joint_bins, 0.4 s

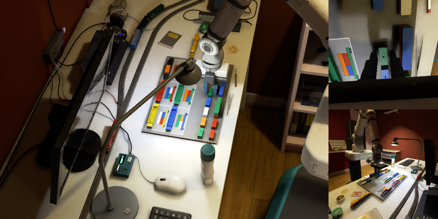R joints 4 45 113 1 22 73, 541 -29 31, 0 1 -100, -98 -21 0, 21. Torso joints 417. Base. Camera 68 1209 1421, 31 -59 -75, -90 -43 -4

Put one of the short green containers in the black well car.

128 128 128 128 128 128 36 128 128 128 128
